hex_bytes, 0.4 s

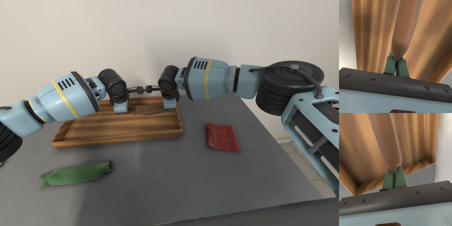R -7 427 470, -5 94 33, -10 -33 94, 4. L -201 427 448, -3 94 33, 10 33 -94, 5. Base. Head -7 45. Camera 510, 0 70 71, 100 0 0

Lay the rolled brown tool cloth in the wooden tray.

81799B96A7477FA7E8F707E965C96F8A17F0806F5D800800800800800
